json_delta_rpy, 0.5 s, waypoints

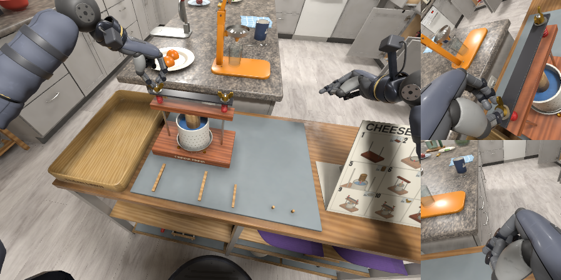R 598 -321 269, 36 59 -72, 85 -52 0, 0, tips 21 44 80, 17 47 124, 6 43 75, -10 40 66, -22 39 60. L 596 185 291, 0 0 -100, -66 75 -1, 8, tips 22 -38 122, 23 -62 125, 6 -60 124, -10 -42 56, -22 -42 51. Base. Head 2 51. Camera 126 2 598, 63 2 -77, 4 -100 0

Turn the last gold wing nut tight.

{"right": {"position": {"x": 0.2, "y": 0.2, "z": 0.0}, "thumb": {"thumb_x": 0.0, "thumb_y": 0.1, "thumb_z": -0.3}, "index": {"index_x": -0.4, "index_y": 1.4, "index_z": 0.5}, "middle": {"middle_x": 0.0, "middle_y": 0.0, "middle_z": -0.1}, "ring": {"ring_x": 0.0, "ring_y": 0.0, "ring_z": -0.1}, "little": {"little_x": 0.0, "little_y": 0.0, "little_z": -0.1}}, "left": {"position": {"x": 0.4, "y": -1.1, "z": -2.0}, "rotation": {"roll": -0.2, "pitch": 0.4, "yaw": -19.6}, "grip": 0.17, "thumb": {"thumb_x": -6.2, "thumb_y": 7.0, "thumb_z": 2.1}, "index": {"index_x": 0.6, "index_y": -1.0, "index_z": 0.1}, "middle": {"middle_x": 0.0, "middle_y": -3.0, "middle_z": 1.3}, "ring": {"ring_x": 0.2, "ring_y": 1.4, "ring_z": 5.2}, "little": {"little_x": 0.5, "little_y": 2.1, "little_z": 5.0}}, "head": {"pan": 0.1, "tilt": 0.0}}
